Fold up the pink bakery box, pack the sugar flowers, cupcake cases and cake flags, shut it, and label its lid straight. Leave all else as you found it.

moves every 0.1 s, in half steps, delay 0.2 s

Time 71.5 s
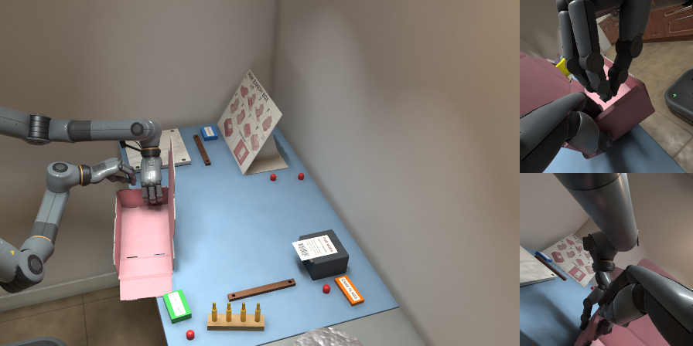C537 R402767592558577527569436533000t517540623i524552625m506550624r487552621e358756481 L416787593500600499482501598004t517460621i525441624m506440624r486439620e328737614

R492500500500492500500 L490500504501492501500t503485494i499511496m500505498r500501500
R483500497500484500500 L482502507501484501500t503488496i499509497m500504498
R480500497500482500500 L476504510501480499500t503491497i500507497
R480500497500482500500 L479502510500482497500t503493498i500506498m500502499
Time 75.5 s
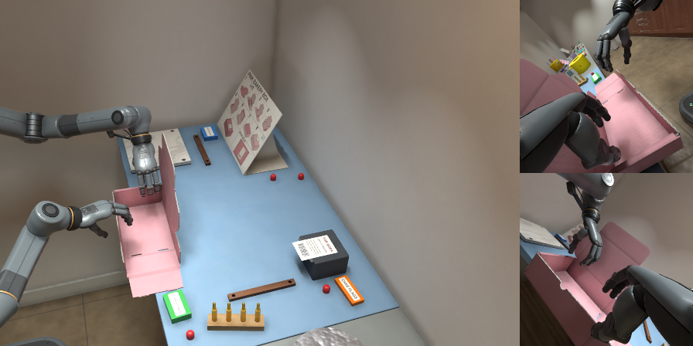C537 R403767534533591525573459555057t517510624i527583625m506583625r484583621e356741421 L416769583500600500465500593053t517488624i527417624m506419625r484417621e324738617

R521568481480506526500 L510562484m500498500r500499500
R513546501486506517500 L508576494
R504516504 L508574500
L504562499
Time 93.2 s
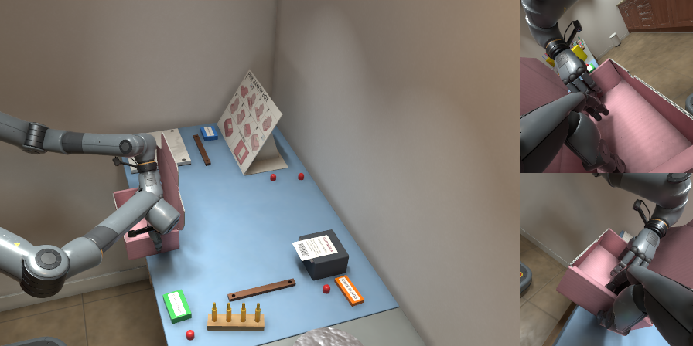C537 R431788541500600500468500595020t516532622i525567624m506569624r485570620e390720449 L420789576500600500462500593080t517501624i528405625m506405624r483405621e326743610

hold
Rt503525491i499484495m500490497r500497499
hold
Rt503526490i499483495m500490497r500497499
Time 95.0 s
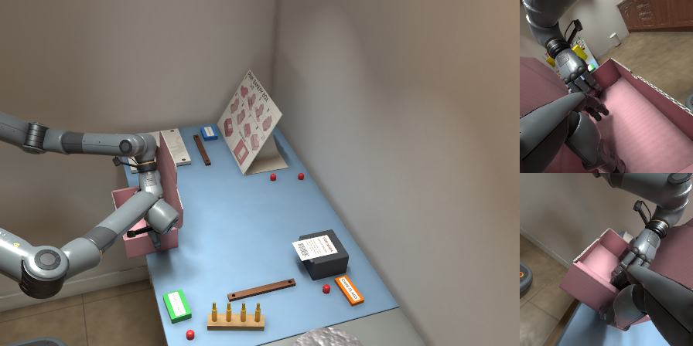C537 R430788540500600500468500595004t517540622i525560624m506561624r486563620e390720448 L420789576500600500462500593080t517501624i528405625m506405624r483405621e326743610

R499508504476500493500t502509497
R499510504474500492500t502508497i500493498
R497512503474502492500i500494498m500496498e514482528
R499518501473502490500t501509497i500495499m500497499
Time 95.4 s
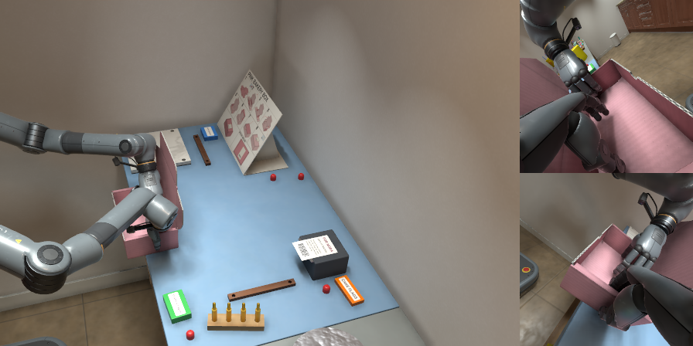C537 R430789540504599488468512594005t517538622i525559624m506561623r486563620e392717453 L419789576500600500462500593080t517501624i528405625m506405624r483405621e326743610

R500522500476500493500i500496499
R500520497484500496500m500499500
Ri500497499
Ri500497499
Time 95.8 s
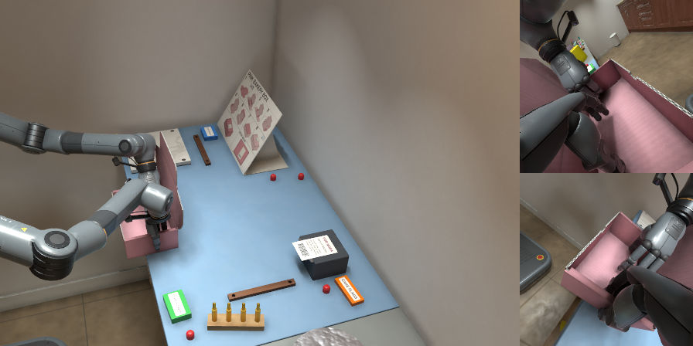C537 R430790541510595472470530591006t516536623i525558623m506559623r486562620e394715459 L419789576500600500462500593080t517501624i528405625m506405624r483405621e326743610

hold
R501512496503500503500t502516495i500495499m500497500r500499500
R503508494511500506500t503526489i499489496m500494498r500498500
R503504491520500508500t504528487i499488495r500497499 L504502501
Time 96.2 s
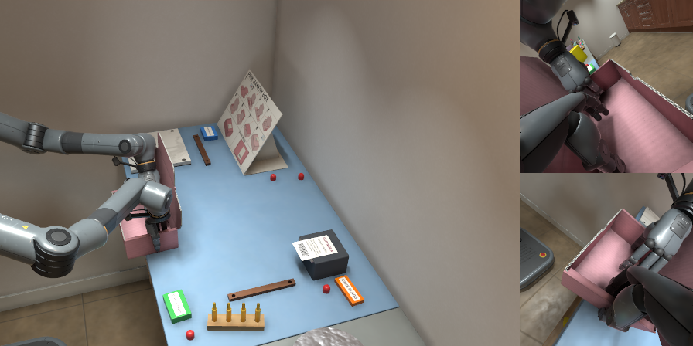C537 R430790541511595471470531590006t516536623i525558623m506560623r486562620e394715458 L419789576500600500462500593080t517501624i528405625m506405624r483405621e326743610

R503500491524500510500t504528487i499487495m500493497
R504498493527500510500m500492497r500497499 L503500500
R503494494527500510500t504526488i499486494
R501492496523500508500i499485494
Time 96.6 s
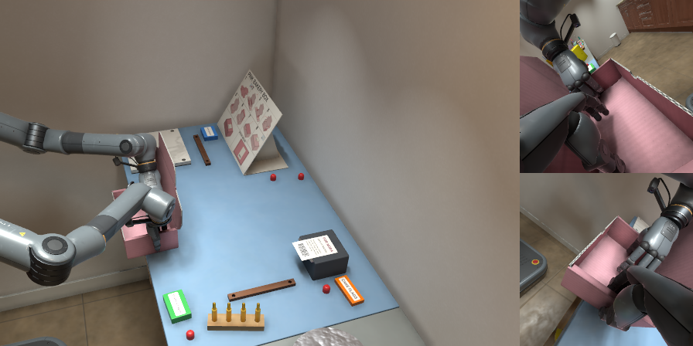C537 R430790540505599486469514594004t516539622i525559624m506560623r486562620e392718452 L420789576500600500462500593080t517501624i528405625m506405624r483405621e326743610

R501494499
L500500500
R501498501t504524489m500490496r500496499
hold
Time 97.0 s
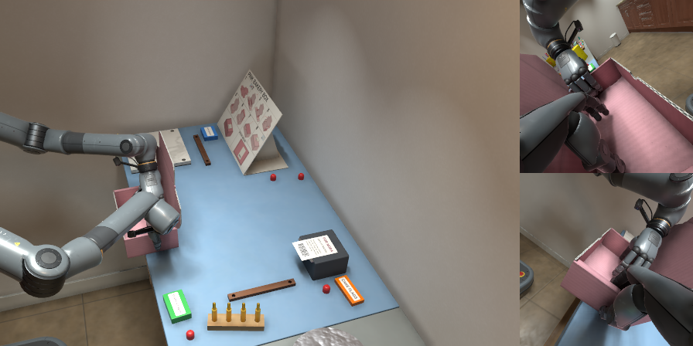C537 R430789540500600499468501595004t516540622i525560624m506561624r486562620e390719449 L420789576500600500462500593080t517501624i528405625m506405624r483405621e326743610

hold
hold
B504500500
B513500500
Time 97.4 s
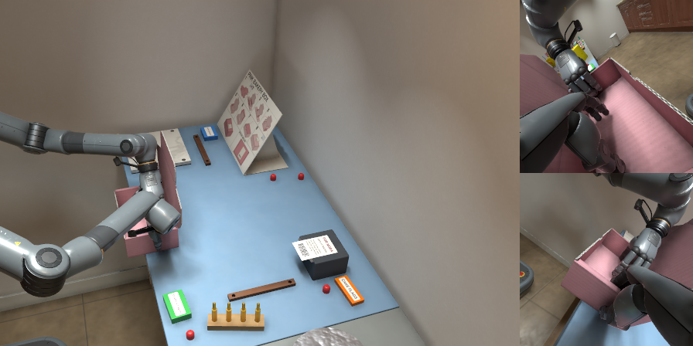C537 R431788540500600499468501595004t516540622i525560624m506561624r486562621e390719449 L420789576500600500462500593080t517501624i528405625m506405624r483405621e326743610

B525500499
B537500499
Rt504523489r500495498 B546500499
B553500499
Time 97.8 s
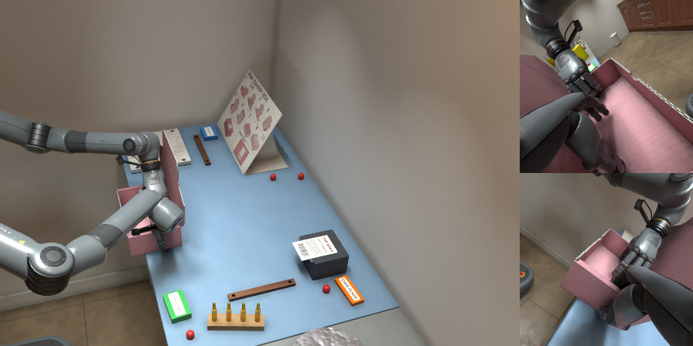C537 R437788542501600499468501595004t516540622i525560624m506561624r486562621e400719452 L426788578500600500463500593080t517501624i528405625m506405624r483405621e336743613

B557500499
B559500499
B558500500
B555500500
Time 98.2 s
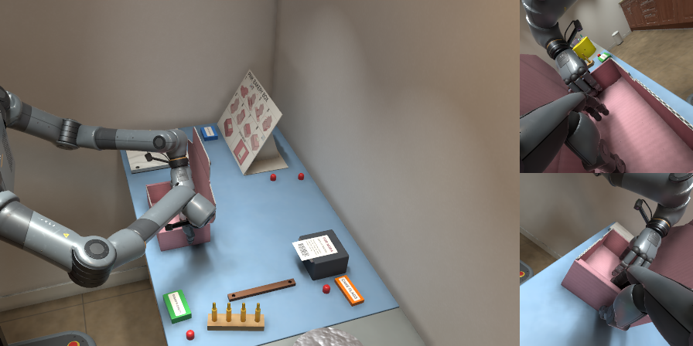C537 R457789549500600499468501595004t516540622i525560624m506560624r486561620e417719458 L447789584500600500463500593080t517501624i528405625m506405624r483405621e353743618

B549500500
B541500499
R496496499501500499500 B531500499
B520500500
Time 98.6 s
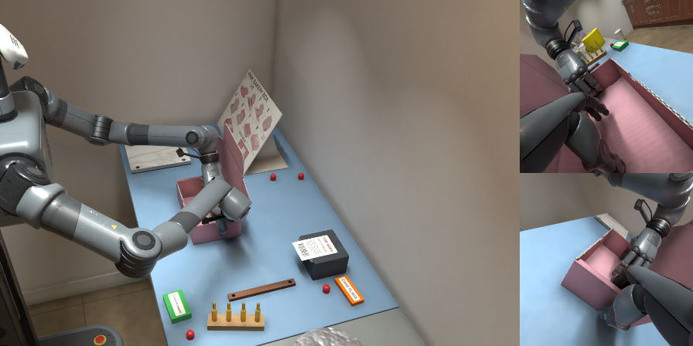C537 R480789556500600499468501595004t516540622i525560624m506560624r486561620e440719465 L470789592500600500463500593080t517501624i528405625m506405624r483405621e376743626

hold
hold
R493496499
hold
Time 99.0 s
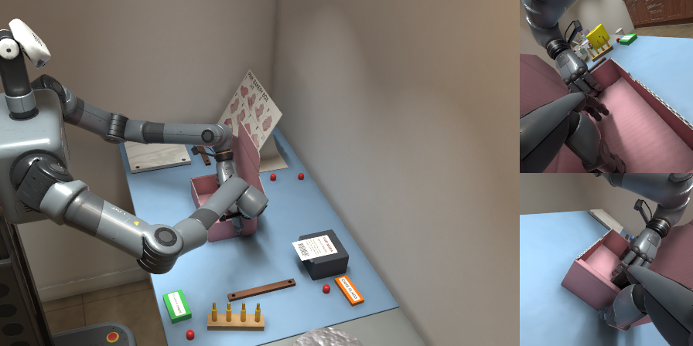C537 R490789559500600499468501595004t516540622i525560624m506560624r486561620e448719468 L479789595499600500463500593080t517501624i528405625m506405624r483405621e385743629

hold
Rt504522490
hold
hold
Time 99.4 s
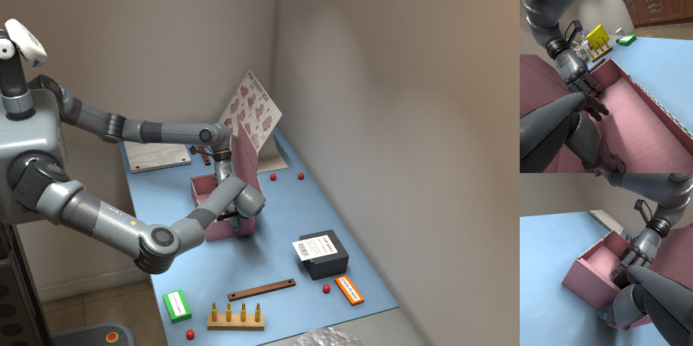C537 R488788559500600500469501595004t517540622i525560624m506560624r486561620e448719468 L478789594500600500463500593080t517501624i528405625m506405624r483405621e385743629

hold
hold
Rt502517493i499488495m500493496r500497499
R500502500t501506498i500496499m500497499r500499500
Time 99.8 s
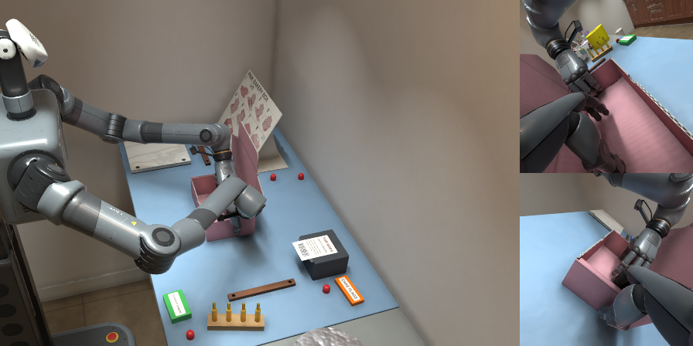C537 R488788559500600500468501595004t517540622i525560624m506560624r486560620e448719468 L478789595500600500463500593080t517501624i528405625m506405624r483405621e385743629

R500502500t500499500i500501500m500501500r500501500
R499496499t500499500i500501500m500501500r500501500 L499502501500498500500
R499464499t500499500i500502500m500502500r500502500 L499512504500492500500
R500432500t500498500i500502500m500502500r500503500 L499524507500484500500
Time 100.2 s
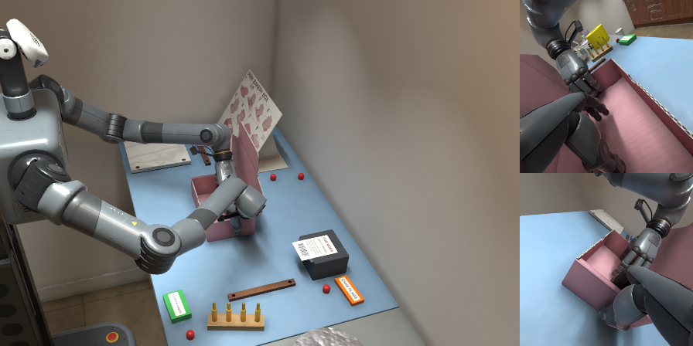C537 R489789559500600500468501595006t517539622i525561624m506561624r486561620e448720468 L478789595500600500463500593080t517501624i528405625m506405624r483405621e385743629

R500416500t500496500i500504500m500504500r500504500 L499528507500480500500
R497420500i500503500m500503500 L499528507500482500500
R500452500t500496500i500501500m500501500r500501500 L497524509501488501500m500500501
R503488503t500496501 L499524507
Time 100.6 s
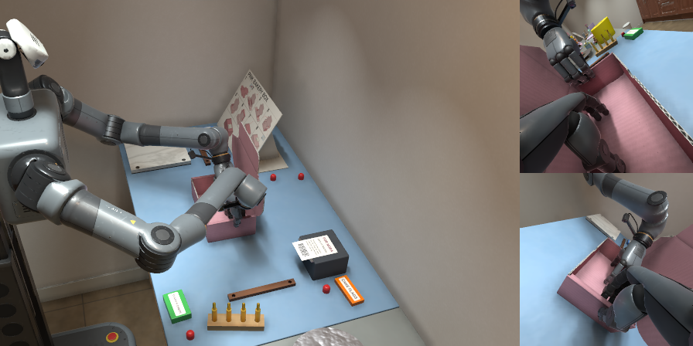C537 R489777559501600500469501595011t517536622i525564624m506564624r486564620e449715465 L478792596500600499454501589080t517501624i528405625m506405624r483405621e382745628

Rt500496501
Rt500499501i500498500m500498500r500498501 L499524507t503500500
R504502501t500503501i500496500m500495500r500496501 Lm500501502
Ri500496500r500496500
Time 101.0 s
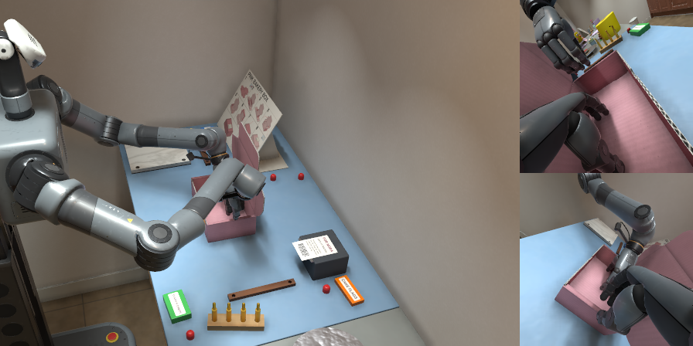C537 R488770559501600500469501595017t517531623i525565624m506565624r486565620e449713464 L479792596501600500450501586081t516502624i528405625m506404624r483405621e381745628

Rt500504500i500496500m500495500r501494500 Lt502500500m500502502
Rt500505500i500495500m500495500r501494500 Lt503500500
Rt500505500m500495500
Rt500505500i500495500m500495500r501494500
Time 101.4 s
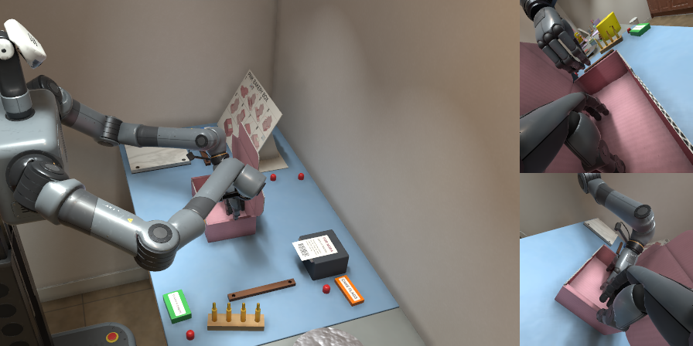C537 R488770559501600500469501595009t517534624i525560625m506559624r486560621e449713464 L479792596501600500450501586081t516502623i528405625m506404624r483405621e381745628

Rt500505500i500495500m500495500r500494500
Rt500504500i500495500m500496500
Rt500504498i500498499m500499499
Rt502515495i499492497m500496498 Lm500503501
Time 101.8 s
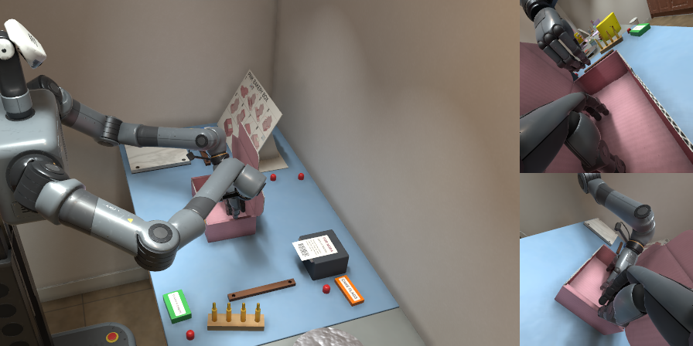C537 R488770559501600500469501595000t517540624i524554625m506553625r487553621e450713464 L479792596502600499450501586081t516502623i528405625m506404624r483405621e381745628

Rt503526489i499486494m500492497
R503504503t502518493i499489496m500494498 Lt503500501m500503502
R504516504t502509497i499494498m500497499
R504528504t501500500i500498500m500499500 Lm500503502
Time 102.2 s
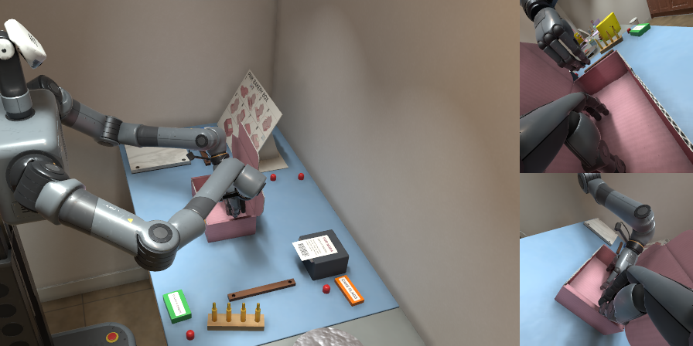C537 R488770559501600500469501595000t516545623i524553625m506551624r487551621e449713464 L479792596502600499450501586081t516502623i528405625m506404624r483405621e381745628

R504534501
R504532501t500501499i500498499e499508504 Lm500503501
R504528499t500502499e500502503 Lt501498500i500502500m500502500
R506520497m500502502r500501500 Lt500493501i500505501m500503500
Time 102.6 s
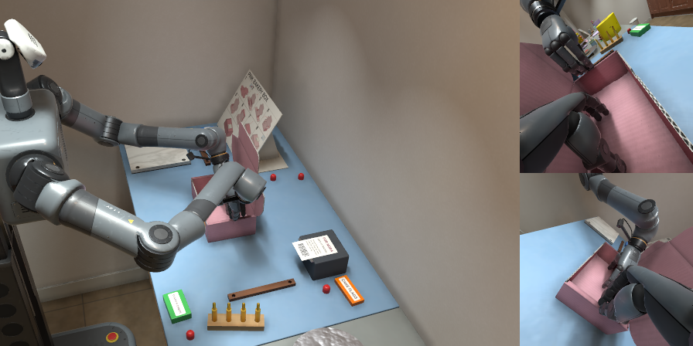C537 R488774559501600500468500595000t516542624i524553625m506550623r487551621e449714465 L479792596502600499450502586081t517502624i528405625m506404625r483405621e381745628

R506490497t500494501i501508502m500511504r499509501 Lt500486501i499509501m500506500
R507460496499502504500t500477501i502520502m500526504r498524501
R514456486500512508500t501471501i503530501m500535502r498527501 Lt500487501i500505501
R521472473500524517500t500471499i502521499m500524499r498526499 Lt500490501m500505501
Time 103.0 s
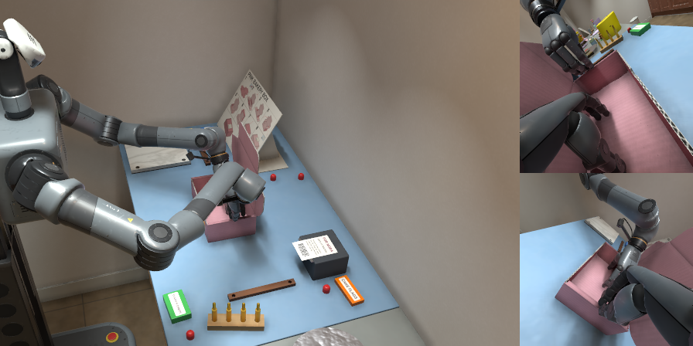C537 R488772559501600500469500595000t516539624i524556625m506555626r487556622e450712464 L479792596501600500449501586079t517501624i528408625m506403624r483405621e381745628

R527488467500530520500i502517499m500513498 Lt500493500i500502500m500504500
R528492466500530520500i501508499m500505498 Lt500497500i500501500m500502500
R528492466500530520500t500497500i500505499 Lt500499500i500499500
R528490466502530521500 Lm500501500
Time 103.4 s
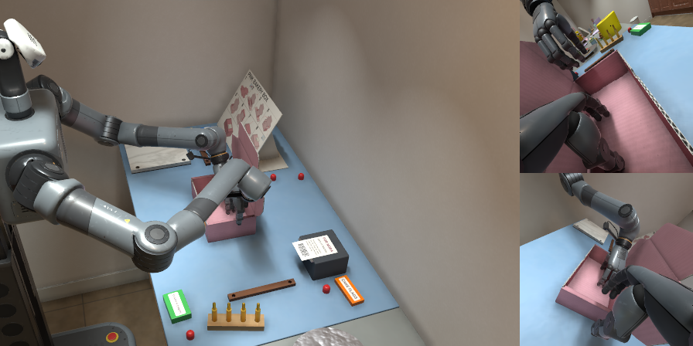C537 R491766553491600501483498599056t517510624i527581625m506583626r484583622e449711461 L478792596501600500449500586073t517497625i528409626m506405625r483405621e381745628

R527490467502530521500 Lt500501500i500498500
R527492467500530520500e493490479
R528492466502530518500e494484477 Lt500503499i500497499m500500501
R528492466502530518500r500501499e493488479
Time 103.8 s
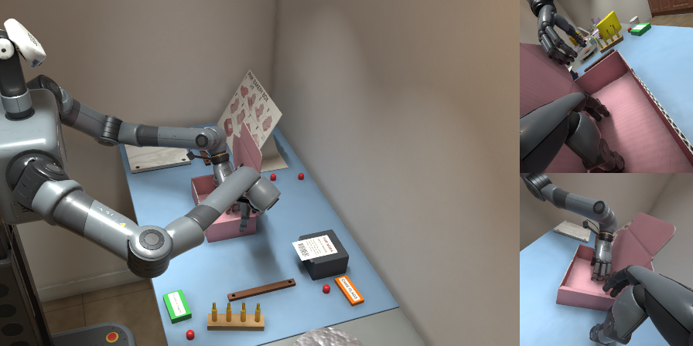C537 R495763546477597505506496600063t516507624i527586625m506586625r484586621e447710456 L478792596500600500449500586072t517496624i528409625m506406624r483405621e381745628

R527494470503530520500 Lt500503500
R522498477504530518500r500501500 Lt500503500m500499500
R523500483506530520500
R520502489507530518500
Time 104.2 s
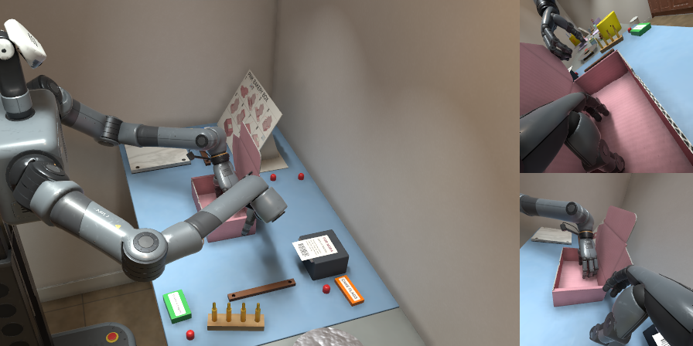C537 R501761538464592515533497595063t516507624i527586624m506586625r484587621e445707450 L479792596501600500449501586075t517498624i528406625m506407624r483405621e381745628

R518504493509530517500
R517506494511528517500 Lt500503500
R517506497513528515500
R517508500513530515500
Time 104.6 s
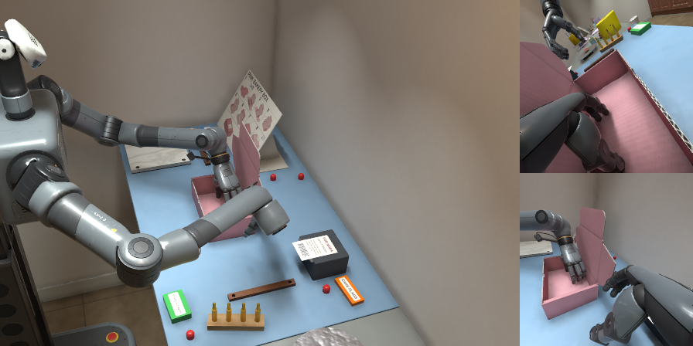C537 R503761535458586528551498586063t516507624i527586624m506586625r484587621e443708448 L479792596500600500449500586075t517498624i528406624m506407624r483405621e381745628

R516508501513530515500
R517508503513530515500
R518508507513528515500
R521510513513528515500e499504499
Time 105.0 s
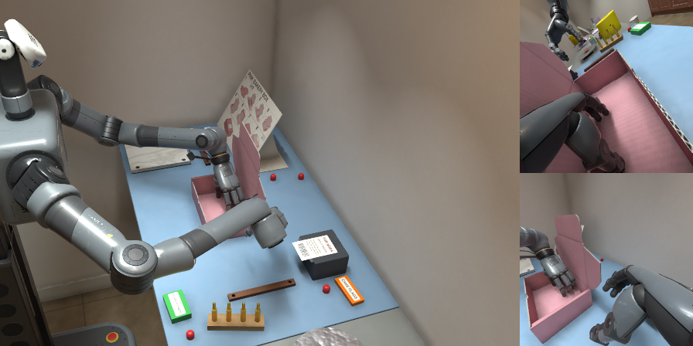C537 R506761535456577546569497572063t516507624i527586624m506586625r484587621e440710445 L479792596500600501449500586075t517498624i528406624m506407624r483405621e382745628

R536514532511522514500e513512524
R546518548511514511500e523524548
R533514538507506507500
hold
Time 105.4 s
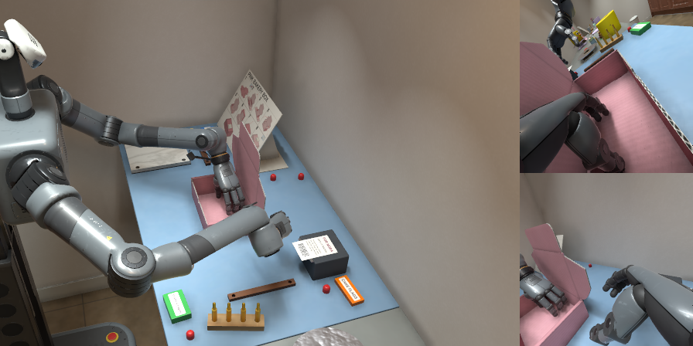C537 R513763540459566563583500556063t516507624i527586624m506586625r484587621e442714449 L479792596501600501449500586075t517498624i528406624m506407624r483405621e382745628

hold
hold
hold
hold
